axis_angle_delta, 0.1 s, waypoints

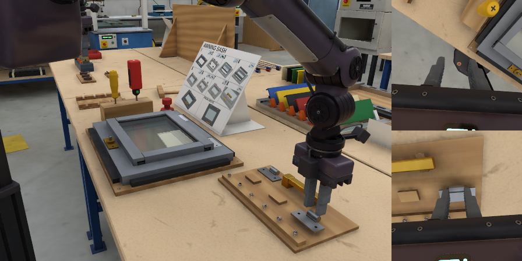R 257 -631 53, 0 0 -100, -50 -87 0, 23. L 384 245 268, 0 1 -100, -1 -100 -1, 40. Base. Camera -361 -764 452, 76 53 -37, 57 -82 0

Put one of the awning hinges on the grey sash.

right position: 0.0 0.0 0.0; rotation: -0.62 0.11 0.78 0.6; gripper: 3.8
left position: -0.1 0.1 0.0; rotation: -0.97 -0.25 -0.01 0.1
base: 0.0 0.0 0.0
